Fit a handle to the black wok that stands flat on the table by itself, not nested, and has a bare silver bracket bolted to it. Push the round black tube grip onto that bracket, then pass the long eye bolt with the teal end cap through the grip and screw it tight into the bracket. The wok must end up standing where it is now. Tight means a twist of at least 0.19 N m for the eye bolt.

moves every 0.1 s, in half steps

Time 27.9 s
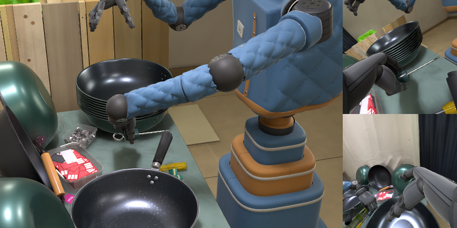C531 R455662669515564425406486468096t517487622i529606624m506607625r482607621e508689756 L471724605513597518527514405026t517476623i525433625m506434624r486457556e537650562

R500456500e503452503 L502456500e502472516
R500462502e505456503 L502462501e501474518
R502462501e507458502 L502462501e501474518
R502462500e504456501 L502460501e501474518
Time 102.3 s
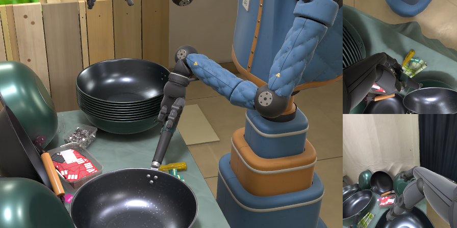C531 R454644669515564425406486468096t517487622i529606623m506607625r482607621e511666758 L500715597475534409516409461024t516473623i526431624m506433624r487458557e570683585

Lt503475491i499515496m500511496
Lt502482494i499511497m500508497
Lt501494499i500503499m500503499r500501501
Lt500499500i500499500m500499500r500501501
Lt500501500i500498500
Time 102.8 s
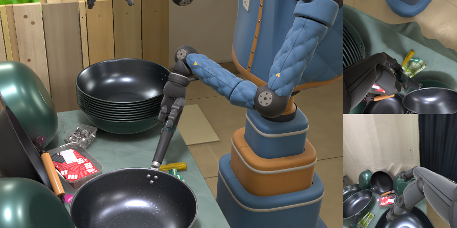C531 R454644669515564425406486469096t517487622i529606623m506607625r482607621e511666758 L500715597475534409516409461028t516476623i526430624m506432624r487458557e570683585

Li500498500m500498500
Lt500501499i500497500m500497500
Lt500506499i501494500m500493500r500501502
Lt501507500i500495500m500495500r500501505
Li500498500m500496500r500501505
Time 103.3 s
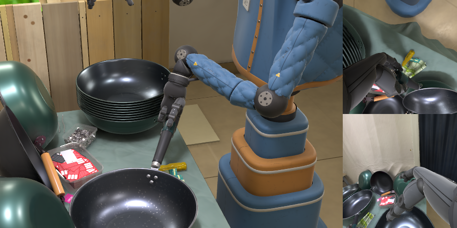C531 R454644669515564425406486468096t517487622i529606623m506607625r482607621e511666758 L500715597475534409516409461040t516481623i526424624m506426624r487459559e570683585

Lt501501501r500501506
L502498500502496510500r500501505
L502498500512482547500r500500504
L502498500521470583500t500499500
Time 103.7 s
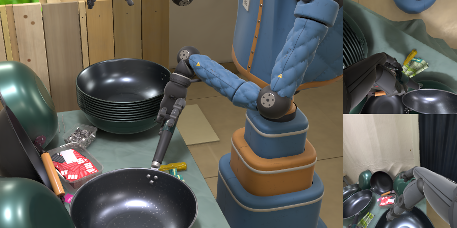C531 R454644669515564425406486468096t517487622i529606623m506607625r482607621e511666758 L500715597476534409524412460042t517483624i526424624m506425624r487460565e574684584

L504498499525464597500
L502496500527464598500r500500501
L500496500525464597500
L502498501524466595500e555518523
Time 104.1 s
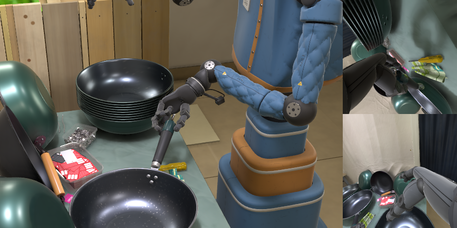C531 R454644669515564425406486468096t517487622i529606623m506607625r482607621e511666758 L500715597477534409589469465041t517482624i526424624m506425624r487460567e592689585

L502498501524466593500
L502498501524466593500e519514541
L500498502524466593500
L500498502522466594500
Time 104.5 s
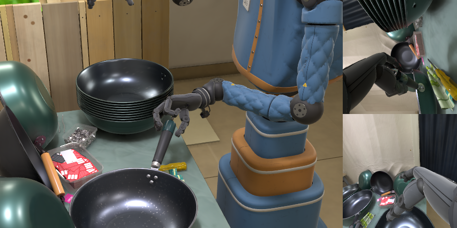C531 R454644669515564425406486468096t517487622i529606623m506607625r482607621e511666758 L500715597477535409594532488041t517482624i526424624m506425624r487460567e597693593

L502498501524466595500
L500498502525466597500e443504568
L500496502518474570500
hold
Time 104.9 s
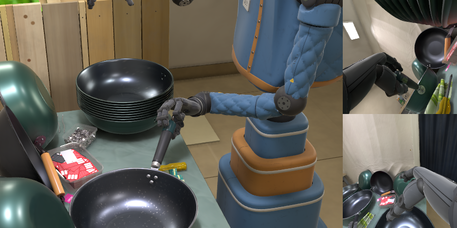C531 R454644669515564425406486468096t517487622i529606623m506607625r482607621e511666758 L500715598475534409547586520041t517482624i526424624m506425624r487460567e588694607

L504498499501498506500
hold
hold
Lt500499500
Lt500493500i499506500m500506500
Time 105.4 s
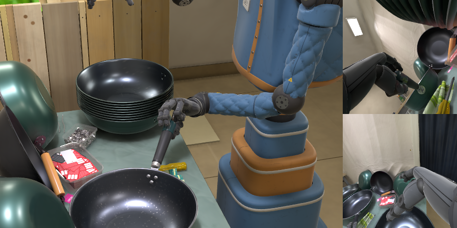C531 R454644669515564425406486469096t517487622i529606623m506607625r482607621e511666758 L500715598475534409544587521041t517482624i526425624m506425624r487460567e587694607

Lt500488500i499511500m500511500
Lt500489500i499511500m500511500
Lt500494499i500502500m500501500r500500499
Lt502479493i500507497m500507496r500500497
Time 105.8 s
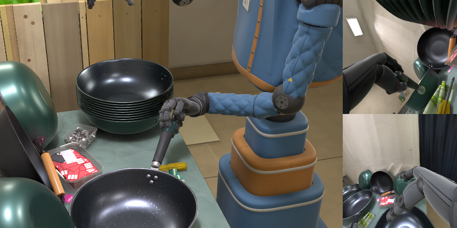C531 R454644669515564425406486469096t517487622i529606624m506607625r482607621e511666758 L500715598475534409544587521028t517475624i525431625m506431625r487460566e587694607

L501498498t504465486i499514495m500514493
Lt504463483i499518494m500517492r500500497
L502496500500500498500t504462483i498520493m500519492r500500497
L502496500492510469500r500500497
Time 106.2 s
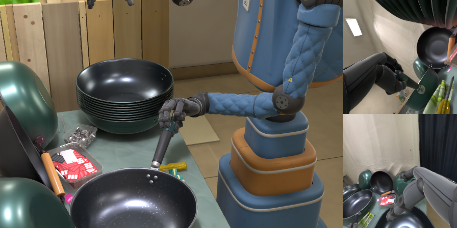C531 R454644669515564425406486468096t517487622i529606623m506607625r482607621e511666758 L500715598476534409548585520024t517472623i525432624m506432624r487460562e587694607

L501496498482526430500r500500497
L503496497477534409500r500500497
L504496499474536405500e534488431
L502496500474536407500i498520494r500499497e511484429
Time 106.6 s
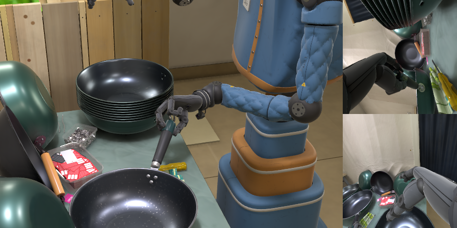C531 R454644669515564425406485468096t517487622i529606623m506607625r482607621e511666758 L501715597476534409593536490024t517472623i525432624m506432624r487460559e597693595

L500496500477536411500
L500496500477536411500e481484457
L502496500474536407500t505463483r500499499
L502498500474536405500
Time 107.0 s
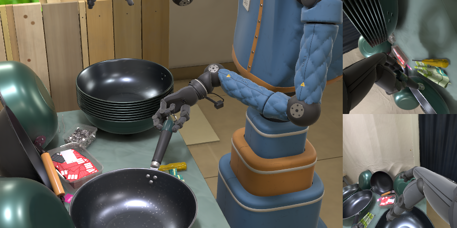C531 R454644669515564425406486468096t517487622i529606623m506607625r482607621e511666758 L501715597475534409587466464024t517472623i525432624m506432624r487458557e593689584

L500498500473536404500
L500498500475536401500e410478496
L502500500475536401500
L502498500479530417500
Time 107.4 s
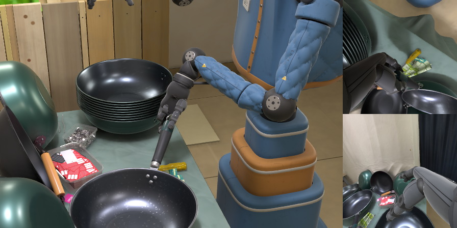C531 R454644669515564425406486468096t517487622i529606623m506607625r482607621e511666758 L500715597474534409529413459024t517472623i525432624m506432624r487458557e576685583

L502498500488516453500
hold
hold
hold
Lt503476492i499512497m500512496
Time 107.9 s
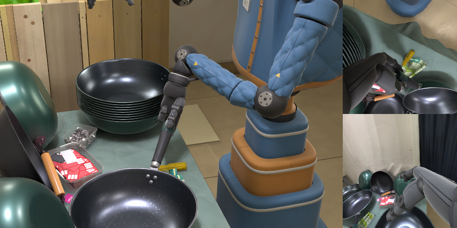C531 R454644669515564425406486468096t517487622i529606623m506607625r482607621e511666758 L500715597475534409516409461025t517472623i525432624m506431624r487458557e570683585

Lt500496499i500502499m500502499
Lt500501500i500499500m500499500
Lt500501500i500498500m500498500
Lt500501500i500498500m500498500
Lt500501500i500497500m500497500
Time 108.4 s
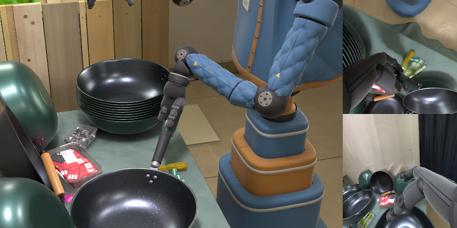C531 R454644669515564425406486468096t517487622i529606624m506607625r482607621e511666758 L500715597475534409516409461031t516477624i526430624m506429624r487458557e570683585

Lt501507499i501494500m500494500r500501503
Li500496500m500495500r500501505
Lt501506500m500498500r500502506
Lt500501500r500501506
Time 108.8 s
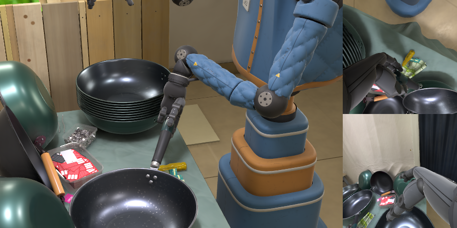C531 R454644669515564425406486468096t517487622i529606623m506607625r482607621e511666758 L500715597475534409516409461042t517483623i526425624m506424624r487460562e570683585

L502498500504494516500r500501505
L502498500514478554500t500499500
L504498499522468587500r500500502
L504496499525464599500
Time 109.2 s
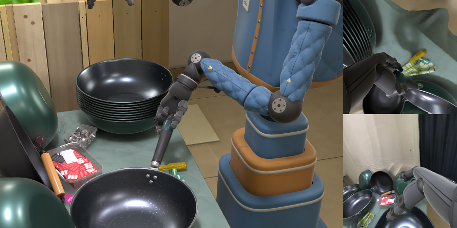C531 R454644669515564425406486468096t517487622i529606623m506607625r482607621e511666758 L500715597476534409561432459041t517482623i526425624m506425624r487460566e580686583

L502496501527464598500
L500498502527466596500
L500498502524466595500e554516526
L502498501524466593500
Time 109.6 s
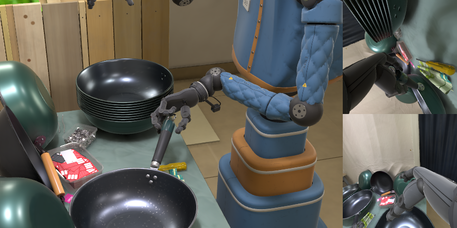C531 R454644669515564425406486468096t517487622i529606623m506607625r482607621e511666758 L500715597476535409597500475041t517482623i526425624m506425624r487460567e595691586

L502498501523466591500e515514544
L502498501523466591500
L500498502522466594500
L500498502525464597500e455508565
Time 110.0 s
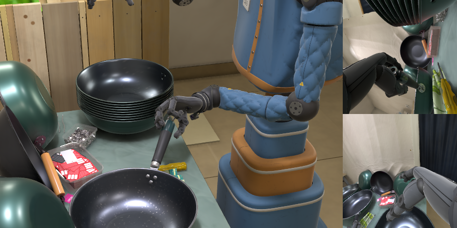C531 R454644669515564425406486468096t517487622i529606623m506607625r482607621e511666758 L500715597476535409575566505041t517482623i526425624m506425624r487460567e596694598

L500496502524466595500
L502496501516478562500
hold
hold
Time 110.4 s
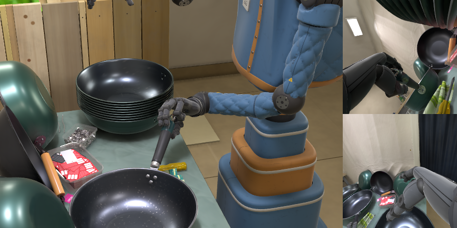C531 R454644669515564425406486468096t517487622i529606623m506607625r482607621e511666758 L500715598475534409545587521041t517482623i526425624m506425624r487460567e588694607

hold
L501498498500500500500t500499500i500502500m500501500
Lt500493500i499507500m500507500
L502498500t500489500i499511500m500511500
Lt500489500i499510500m500510500
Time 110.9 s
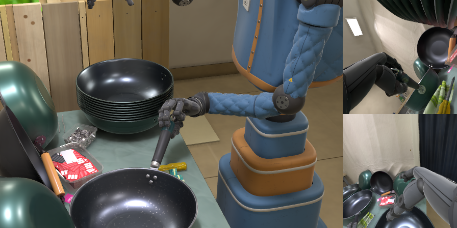C531 R454644669515564425406486468096t517487622i529606623m506607625r482607621e511666758 L500715597475534409545587521034t517479623i526429625m506429624r487460567e588694607

Lt500501500i500501500m500499500
Lt501487496i500507497m500503497r500500498
Lt503472490i499514495m500510495r500500497
Lt504464485i498519493m500515493
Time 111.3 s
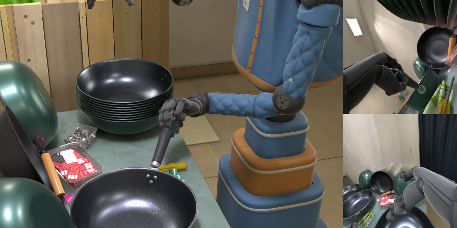C531 R454644669515564425406486468096t517487622i529606623m506607625r482607621e511666758 L500715597475534409545587521025t517473622i526430624m506434623r487460564e588694607

L502498500499502496500t504467486i498520493r500500497
L500498500490514461500t504470489i498520494m500514495r500500497
L500498500480528422500t504476493i499517496m500511497
L504498499476534407500t504474491i498518495m500512496r500500497
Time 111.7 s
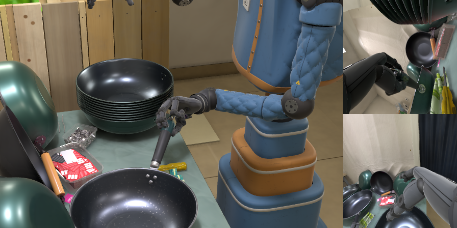C531 R454644669515564425406486468096t517487622i529606623m506607625r482607621e511666758 L500715598476535409570571508025t516473623i526431624m506434623r487460561e593694601

L504498499474536407500t505468487i498521493m500515494e530488431
L501498498475536409500t505464484i498523492m500516493r500499497e507482430
L501500498477534409500
L502500500477534409500r500499498e478486460
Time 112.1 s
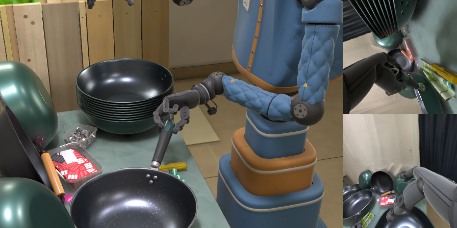C531 R454644669515564425406486469096t517487622i529606623m506607625r482607621e511666758 L500715598476534409596498474024t517473623i526431625m506434623r487459558e597691588

L502498500474536407500r500499499
L501498498474536405500
L502500500475536403500
L502500500475536401500r500499499
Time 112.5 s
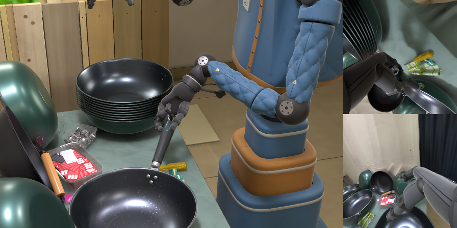C531 R454644669515564425406486468096t517487622i529606623m506607625r482607621e511666758 L500715598475534409559432458024t517473623i526431625m506434623r487458557e585688583

L502498500473536400500
L502498500480528422500
L502498500493512463500
hold
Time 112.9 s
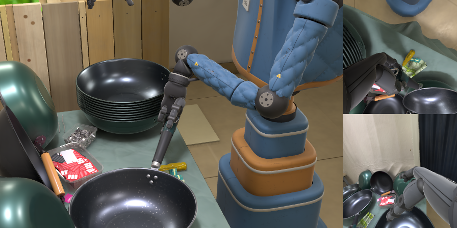C531 R454644669515564425406486468096t517487622i529606623m506607625r482607621e511666758 L500715597475534410516409461024t517473623i526431625m506435623r486457556e571684585

Lt504468487i498521493m500514494
Lt504464485i498523493m500515494
Lt502481494i499512497m500508497
Lt501500500i500501500m500501500
Lt500501500i500499500m500499500
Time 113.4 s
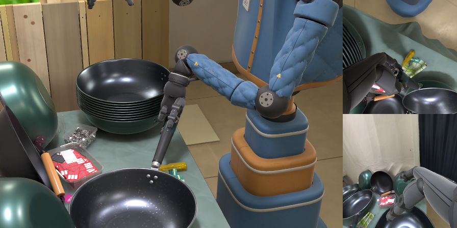C531 R454644669515564425406486468096t517487622i529606623m506607625r482607621e511666758 L500715598475535410516409461027t517476623i526431625m506434624r486457556e571684585

Lt500501500i500498500m500498500
Lt500500499i500497500m500497500
Lt500501500i500497500m500497500
Lt500505500i501494500m500493501r500501504
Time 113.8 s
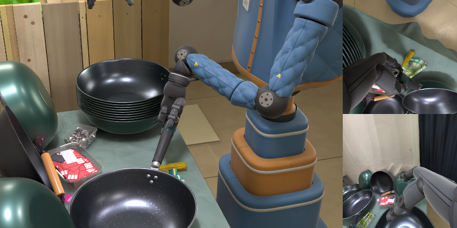C531 R454644669515564425406486468096t517487622i529606623m506607625r482607621e511666758 L500715597475535410516409461033t517478623i526427625m506431624r486457556e571684585

Lt500506501i500497500r500501505
Lm500495501r500501505
Lt500501500r500501505
L502498500505492521500r500501505
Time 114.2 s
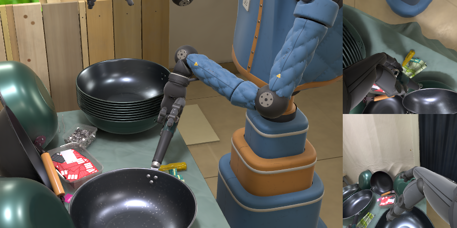C531 R454644669515564425406486468096t517487622i529606623m506607625r482607621e511666758 L500715598475535409519410461042t517483624i526425625m506425625r487459563e571684586

L502498500516476562500r500501504
L503498497523466589500e576520483
L504496499525464599500r500500501
L502496501525464599500r500500501
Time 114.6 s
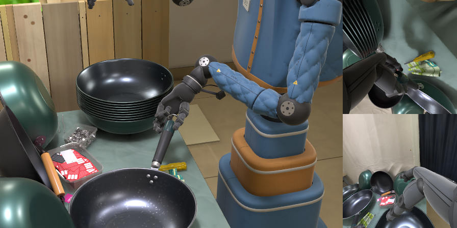C531 R454644669515564425406486468096t517487622i529606623m506607625r482607621e511666758 L501715597476534409578451461041t517482623i526425625m506425625r487460566e586688583

L500498502525464597500
L500498500524466595500e548514527
L502498501524468593500
L502498501523466591500
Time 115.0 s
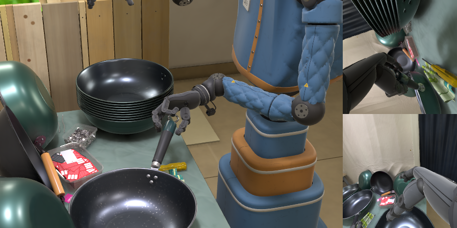C531 R454644669515564425406486468096t517487622i529606623m506607625r482607621e511666758 L501715597476535409596521483041t517482623i526425625m506425625r487460567e598691589

L502498501523466591500e486514551
L500498500524466593500
L500498500525464597500
L500498502523466589500
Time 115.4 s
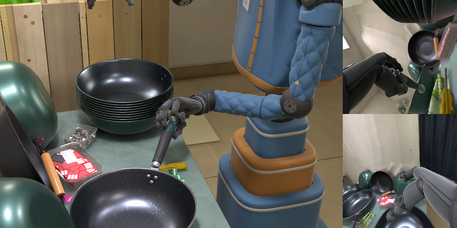C531 R454644669515564425406486468096t517487622i529606623m506607625r482607621e511666758 L500715597476535409558580515041t517482623i526425625m506425625r487460567e592694602

L502496501513480552500
L502496501504494517500
hold
hold
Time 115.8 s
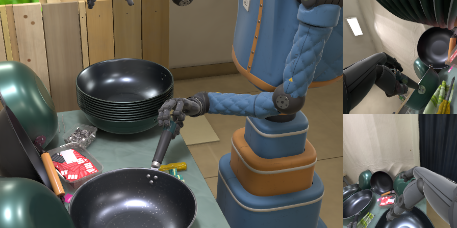C531 R454644669515564425406486468096t517487622i529606623m506607625r482607621e511666758 L500715598476534409544587521041t517482623i526425625m506425625r487460567e588694608

Lt500497500i500504500m500504500
Lt500491500i499510500m500509500
Lt500489501i499512500m500511500
Lt500490501i499506500m500506500
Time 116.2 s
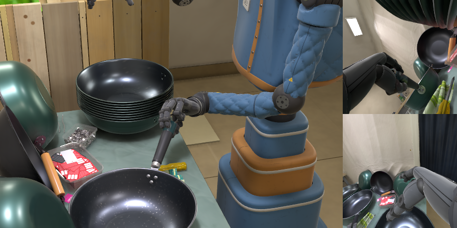C531 R454644669515564425406486468096t517487622i529606623m506607625r482607621e511666758 L500715598476534409545587521028t517477624i525433625m506432626r487460567e588694608

Lt500500499i500501499m500501499
Lt502484495i499508497m500508496r500500498
L501498498498504490500t503471489i499515495m500515493r500500497
L501498498488518453500t504463485i498519494m500519492
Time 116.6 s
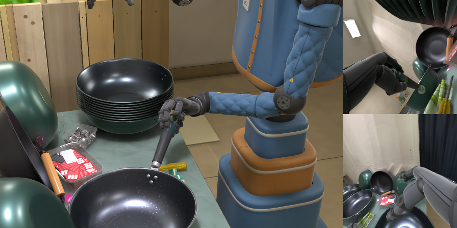C531 R454644669515564425406486468096t517487622i529606623m506607625r482607621e511666758 L500715597476535409552583518025t517475623i525434624m506433624r487460565e588694607

L502498500479530419500t504463484i498519493r500500497e547498434
L504498499474536407500t504462484i498521493m500520492r500500497
L502498500474538407500m500520491e526488432
L502496500475536409500r500500497e505484437
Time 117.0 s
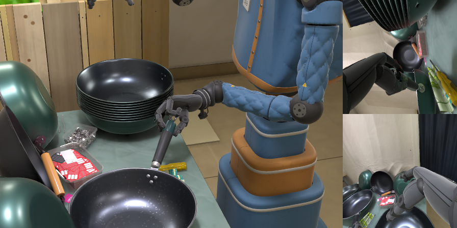C531 R454644669515564425406486468096t517487622i529606623m506607625r482607621e511666758 L500715597476534409594530486024t517475623i525434625m506433624r487460561e597693593

L502496500475534409500t503464485i498519493m500519492
L500496500475534409500t503466487i499518494m500518493r500500497e472484464
L500496500474536407500t502468488i499517494m500516493r500499497
L501496498474536405500t502470489i499516495m500516494
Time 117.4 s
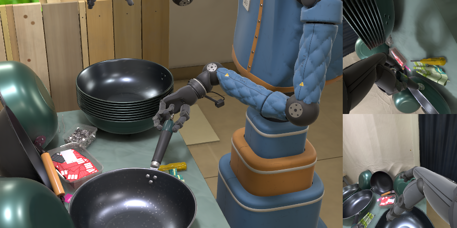C531 R454644669515564425406486469096t517487622i529606623m506607625r482607621e511666758 L500715597475534409583459462025t517475623i525434625m506433625r487459558e592689584

L501496498475536403500
L500496500475536401500t502471490m500515494r500499499
L500496500473536402500
L502496500480524431500t502472490i499515495r500499499
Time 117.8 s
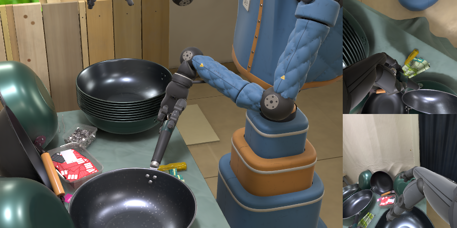C531 R454644669515564425406486468096t517487622i529606623m506607625r482607621e511666758 L500715597474534410523411460025t517475623i525434625m506433625r487458557e575685584

L502496500493508471500
Lr500499500
hold
Lt503471489i499516494m500516493
hold
